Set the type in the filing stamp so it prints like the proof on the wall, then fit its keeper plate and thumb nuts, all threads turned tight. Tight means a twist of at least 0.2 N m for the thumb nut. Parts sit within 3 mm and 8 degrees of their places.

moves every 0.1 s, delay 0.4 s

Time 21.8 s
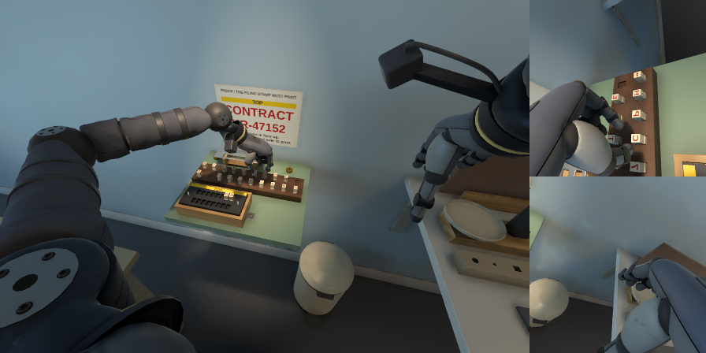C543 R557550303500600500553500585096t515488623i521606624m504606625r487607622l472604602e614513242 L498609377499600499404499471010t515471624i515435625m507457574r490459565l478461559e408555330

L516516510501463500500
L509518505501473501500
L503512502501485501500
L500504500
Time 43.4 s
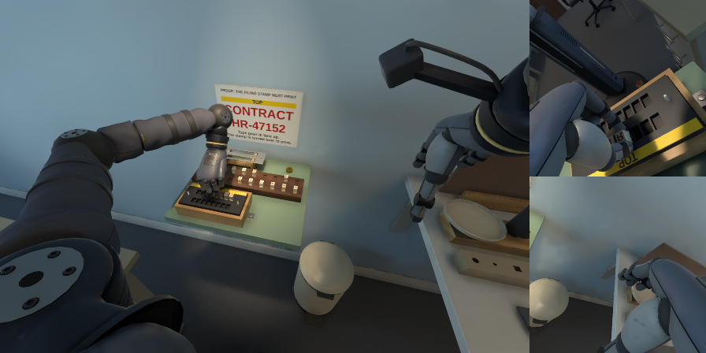C543 R557550303500600500553500585096t515488623i521606624m504606625r487607622l472604602e614513242 L460615361500600500523500597004t515467625i516442626m507455567r490459560l478460554e413558333

L500500500t500502500i500499499r500501501
L500499500t500503500i499497500e500497500
L500497500t500504500i499496500e500496500
L500495500500499500500t500505500i499494500m500500502r500500502l500500502e499495500
L500489501500494500500t500502500m500502504e497495499
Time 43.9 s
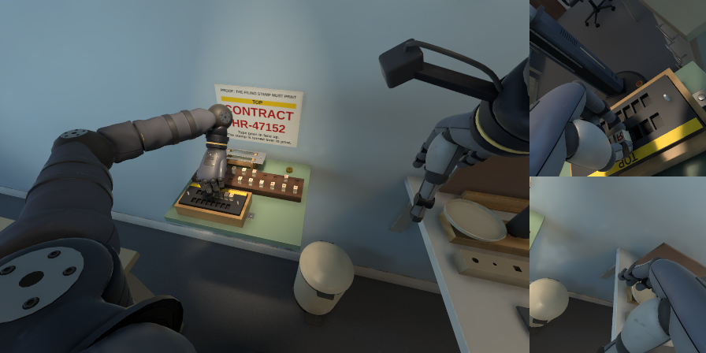C543 R557550303500600500553500585096t515488623i521606624m504606625r487607622l472604602e614513242 L460615361500600500523500597004t515467625i516441626m507455567r490459560l478460554e413558333

L501484503500487500500i500498500r500499503e496496498
L504487510500474500500m499501504r500500502l500500502
L507493517500462500500r500500502
L508497520500456500500r500500502l500500502
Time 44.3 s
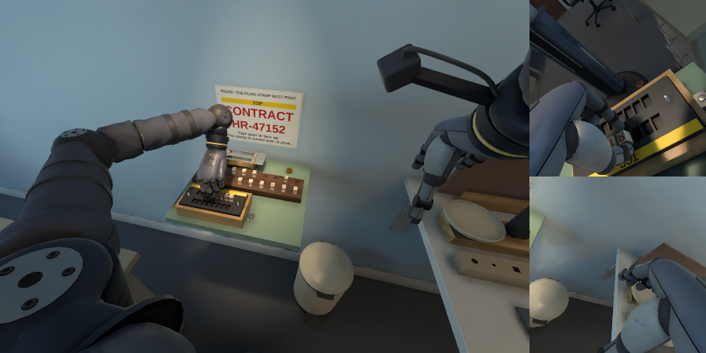C543 R557551303500600500553500585096t515488623i521606624m504606625r487607622l472604602e614513242 L460615361500600500522500598011t515472625i515437626m507455567r490460561l478460555e413557333

L507499520500455500500m500499502
L507500518500454500500r500500502l501501502
L507500517501454499500
L507500517501454499500e479493485
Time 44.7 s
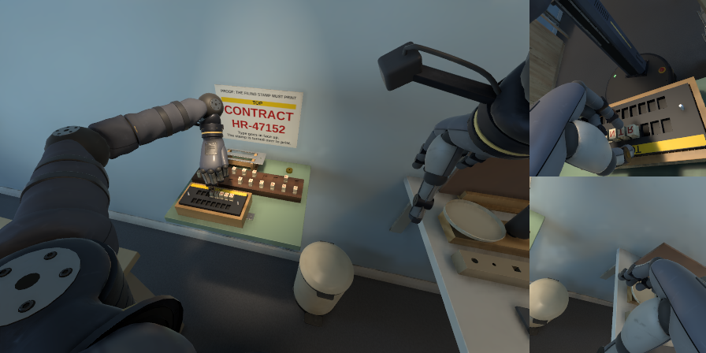C543 R557550303500600500553500585096t515488623i521606624m504606625r487607622l472604602e614513242 L462610366500600500484500599011t515472625i515435626m506457572r490459564l478460557e412556333

L506500516501454500500
L506499516501454500500
L507500516501454500500
L507500516501455500500
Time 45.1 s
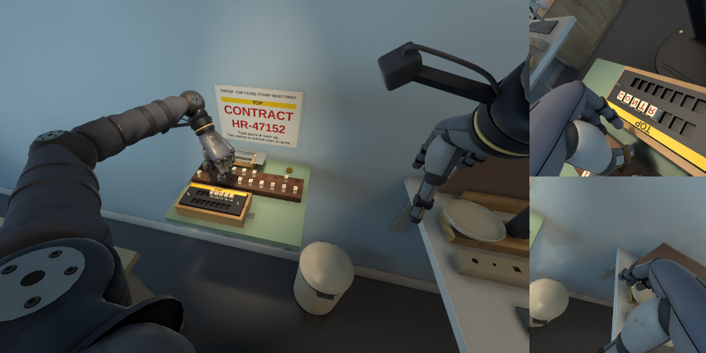C543 R557550303500600500553500585096t515488623i521606624m504606625r487607622l472604602e614513242 L465610374500600499424500565012t515472625i515435626m506456574r490459566l479461560e406557329

L506500515501456500500
L506500515501459499500
L507501515501461499500
L508503514501462500500
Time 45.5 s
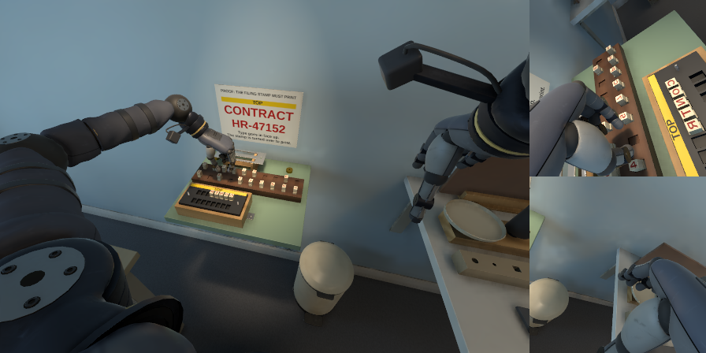C543 R557550303500600500553500585096t515488623i521606624m504606625r487607622l472604602e614513242 L468609381499600499400499500012t515472625i515435626m506456574r491459566l479461560e398554322

L508507514501462501500
L507510513501463501500
L504515509501467500500e513504512
L503517505501474500500e511502510
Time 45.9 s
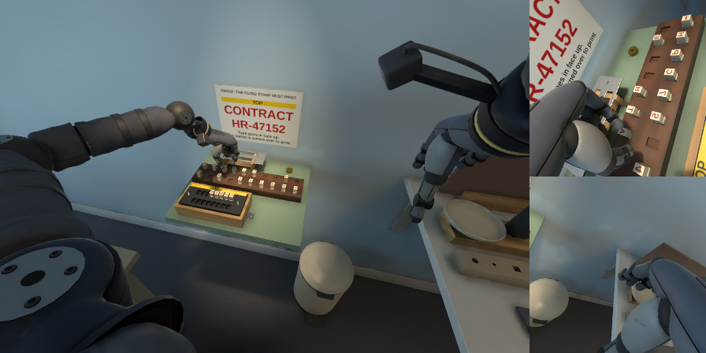C543 R557550303500600500553500585096t515488623i521606624m504606625r487607622l472604602e614513242 L471610388500600499420500440012t515472625i515435626m506456574r491459566l479461560e395553320

L502510502501485501500e508502507
hold
hold
hold
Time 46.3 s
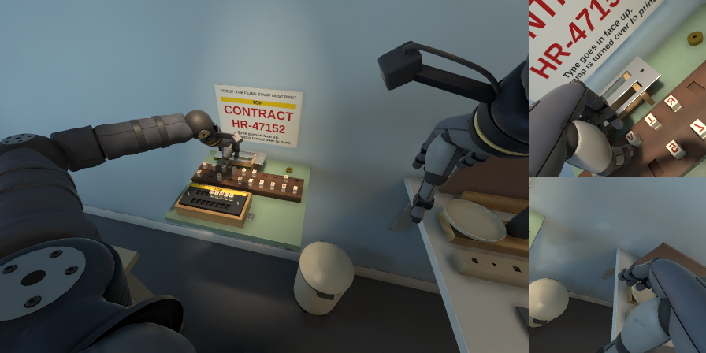C543 R557550303500600500553500585096t515488623i521606624m504606625r487607622l472604602e614513242 L473614394501600499463500407012t515472625i515435626m506456574r491459566l479461560e399555324

hold
L500508499t500493500i500506500
L500514499500501500500
L500510500t500493500i500506500
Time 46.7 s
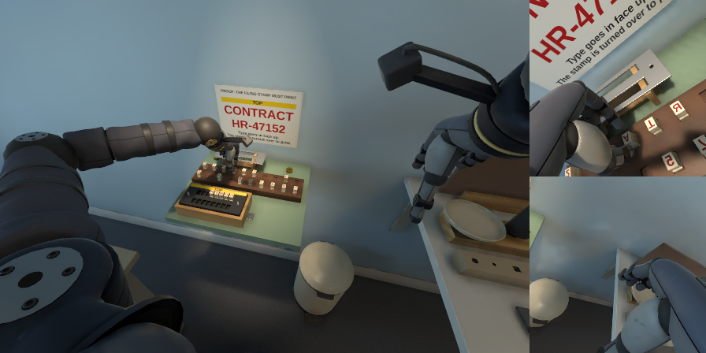C543 R557550303500600500553500585096t515488623i521606624m504606625r487607622l472604602e614513242 L474617394500600500476500403012t515472625i515435626m506456574r491459566l479461560e401555325

Lt500493500i501506500
Lt501495498i501505498r500500499l500500499
Lt501494497i501507497m500500497r500500497l500500498
Ll500500497
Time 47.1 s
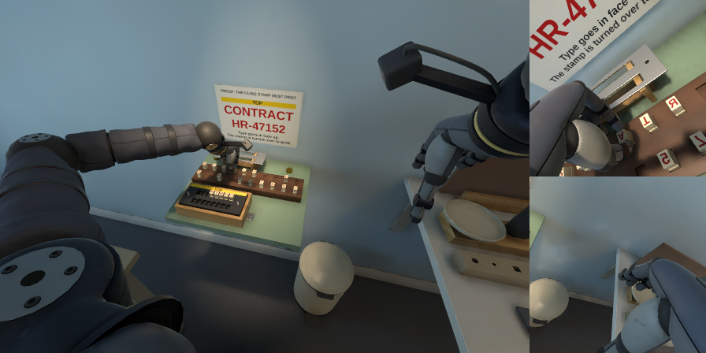C543 R557550303500600500553500585096t515488623i521606624m504606625r487607622l472604602e614513242 L474620394500600500475500403004t515467625i515439626m506456574r490459566l479461560e402556326

Lm500500497r499500497
L500497500i501505499m500500497r499500497l501500497
L500489500500502500500
L500482499500506500500m500500497r500499497l500499498
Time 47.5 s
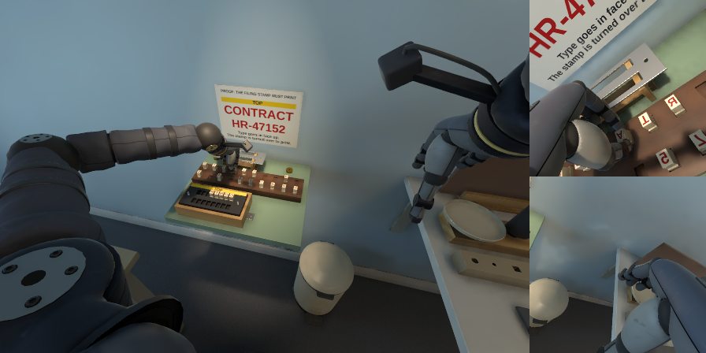C543 R557550303500600500553500585096t515488623i521606624m504606625r487607622l472604602e614513242 L474621394500600500475500403003t515466624i516441625m506456573r491459564l479461558e402556326

L498480497500518500500
L497480495500530500500
L495483492500535499500
L494487489500536499500
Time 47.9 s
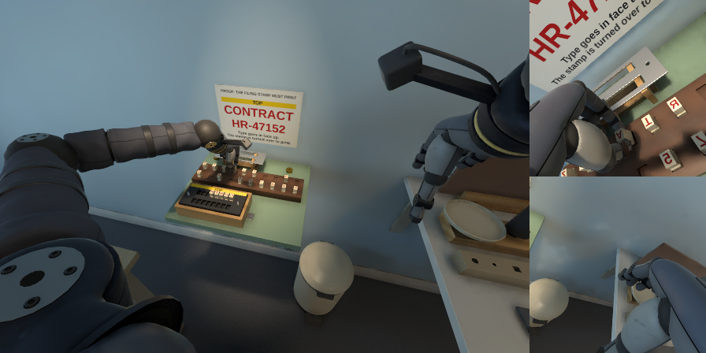C543 R557550303500600500553500585096t515488623i521606624m504606625r487607622l472604602e614513242 L474618394500600500473500404003t515466624i516440626m506456569r490460561l479461555e401556325

L493491487500538500500
L492495486500539500500
L492497486499539499500
L493499485499540500500
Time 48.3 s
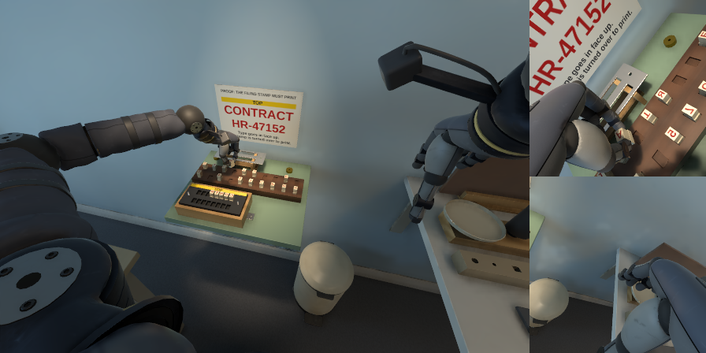C543 R557550303500600500553500585096t515488623i521606624m504606625r487607622l472604602e614513242 L472610391500600500434500425003t515466624i516440626m506456568r490459560l478460554e397553321

L493500485500541500500
L493501485500542500500
L493501485499542500500e517502516
L493500485499541500500
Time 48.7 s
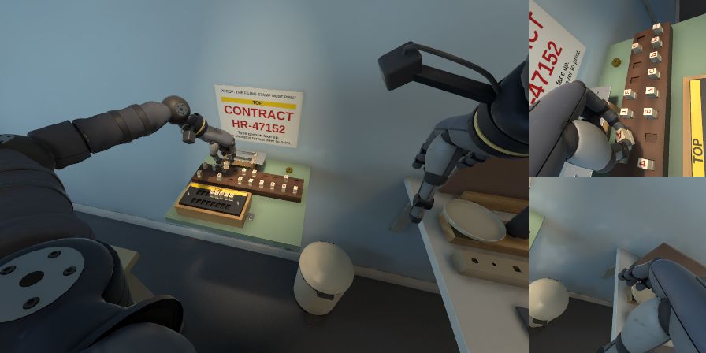C543 R557550303500600500553500585096t515488623i521606624m504606625r487607622l472604602e614513242 L468607385500600500403500474003t515466624i516440626m506456568r490459560l478460554e395553320

L493500485499541501500
L492501485499541501500
L492501485499541501500
L491500484500541501500
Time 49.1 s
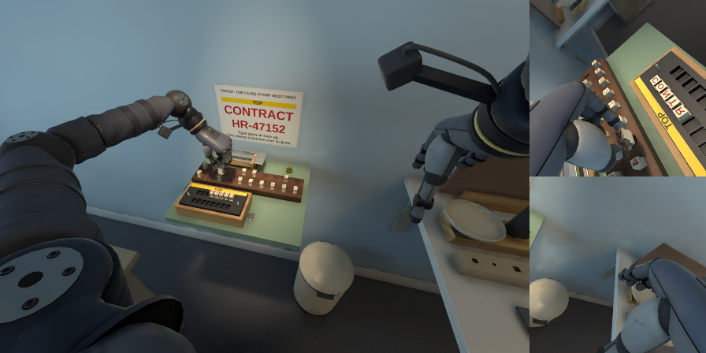C543 R557550303500600500553500585096t515488623i521606624m504606625r487607622l472604602e614513242 L465608379501600501407500537003t515466624i516440626m506456568r490459560l478460554e401554325

L491500483500541501500e512499509
L491500482500541501500e508496506
L490502481500540501500
L490504482500537502500
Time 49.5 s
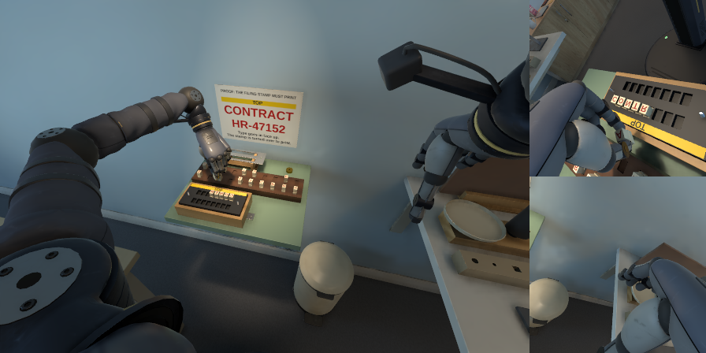C543 R557550303500600500553500585096t515488623i521606624m504606625r487607622l472604602e614513242 L462608372501600500446500584003t515466624i516440626m506456568r490459560l478460554e408556330

L493509487499526502500
L497515494499513501500
L499513499
L500505500500501500500
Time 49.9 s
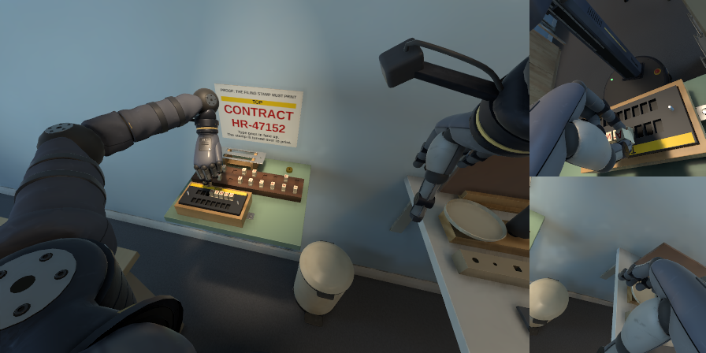C543 R557550303500600500553500585096t515488623i521606624m504606625r487607622l472604602e614513242 L458607365501600501505499600003t515466624i516440626m506456568r490459560l478460554e410554332

hold
hold
hold
L500501500500499500500
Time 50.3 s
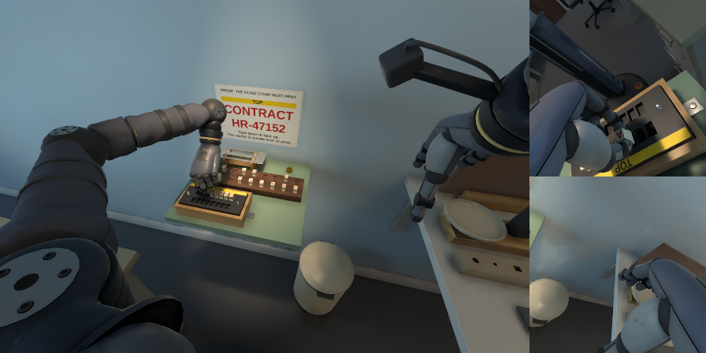C543 R557550303500600500553500585096t515488623i521606624m504606625r487607622l472604602e614513242 L456612362500600500523500597003t515466624i516440626m506456568r490459560l478460554e411556332

L500502500500497500500e500498500
L500503500e500498500
L500504500e500499500
L501504499
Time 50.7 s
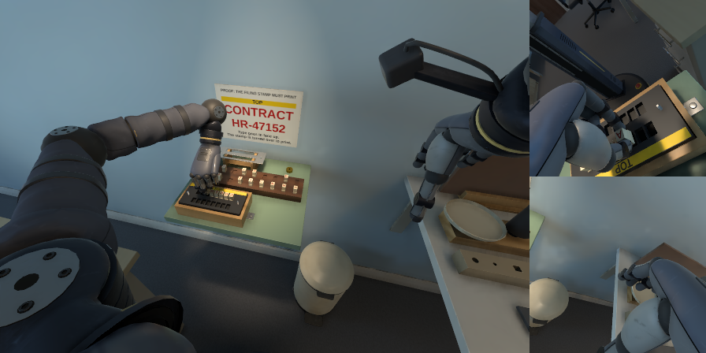C543 R557550303500600500553500585096t515488623i521606624m504606625r487607622l472604602e614513242 L456612362500600500523500597003t515466624i516440626m506456568r490459560l478460554e411556332

L501505499
L500505500
hold
hold
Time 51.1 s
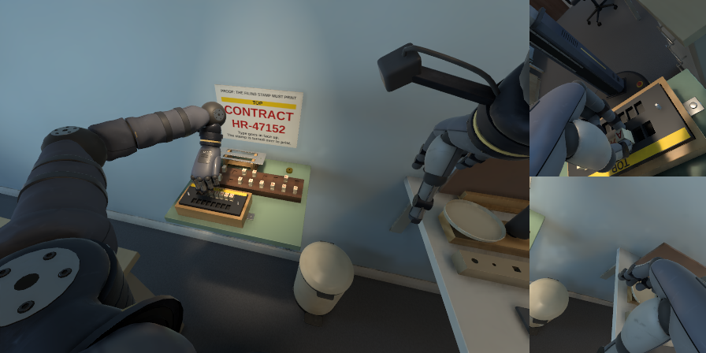C543 R557551303500600500553500585096t515488623i521606624m504606625r487607622l472604602e614513242 L456614362500600500520500598003t515466624i516440626m506456568r490459560l478460554e411556332

hold
L500501500t501497500i500504499m500500499
Lt500499500i500501500m500500499
L500500500t500501500i500499500m500500501
L500499500t500502500i500497500m500500501
